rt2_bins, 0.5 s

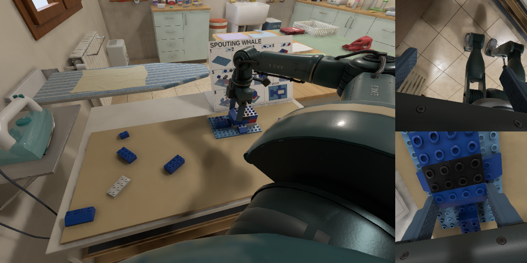R 377 -558 898, 1 0 -100, -85 53 -1, 62. L 299 285 1124, 0 0 -100, 0 -100 0, 110. Base. Head -45 43. Camera 86 -55 1309, 52 -52 -67, -71 -71 0

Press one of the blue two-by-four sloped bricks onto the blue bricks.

0 129 128 143 128 128 128 82 128 128 128 128 128 128 0 128 128 128 128 128
